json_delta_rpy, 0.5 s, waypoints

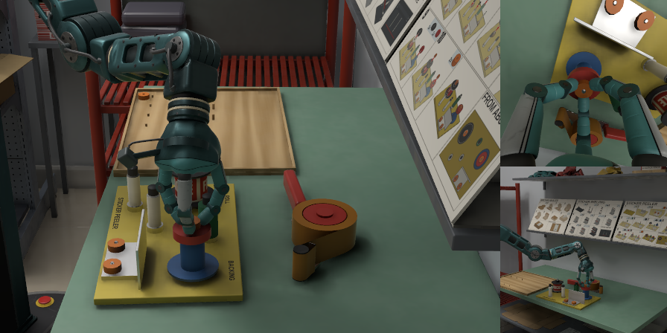R 588 -297 110, 0 0 -100, -28 96 0, 20, tips 0 -18 152, 16 9 151, -16 10 151. Base. Camera 1012 -1202 688, -31 84 -44, 94 35 1

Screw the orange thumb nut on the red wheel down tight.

{"arm": {"position": {"x": 0.4, "y": 0.8, "z": 2.4}, "rotation": {"roll": 0.1, "pitch": 0.4, "yaw": -16.5}, "grip": 0.17, "thumb": {"thumb_x": 0.0, "thumb_y": 31.1, "thumb_z": -20.4}, "index": {"index_x": -37.3, "index_y": -21.6, "index_z": -33.6}, "middle": {"middle_x": 37.2, "middle_y": -21.6, "middle_z": -32.7}}, "base": {"forward": 0.1, "left": 0.0, "turn_left": 0.0}}
